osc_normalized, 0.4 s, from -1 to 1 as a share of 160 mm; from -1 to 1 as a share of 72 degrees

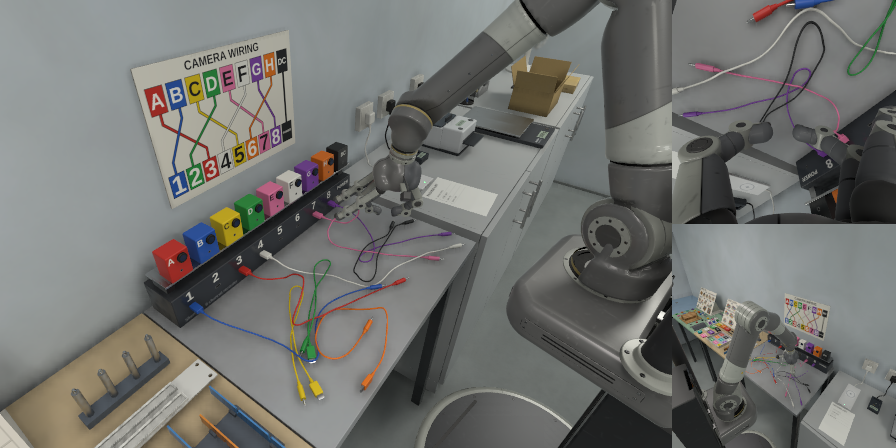R 531 77 973, 18 -1 -98, 62 77 11, 23, tips 0 -26 158, 30 121 160, 0 21 160, -30 122 160. Base. Camera 1 725 1558, 59 -54 -60, -67 -75 1

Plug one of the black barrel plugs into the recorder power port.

[0.100, -0.411, -0.097, -0.054, -0.002, -0.531, 0.72, 0.000, 0.011, -0.001, 0.000, 0.014, -0.008, 0.000, 0.025, 0.010, 0.000, 0.009, -0.010, 0.000, 0.000, 0.000]
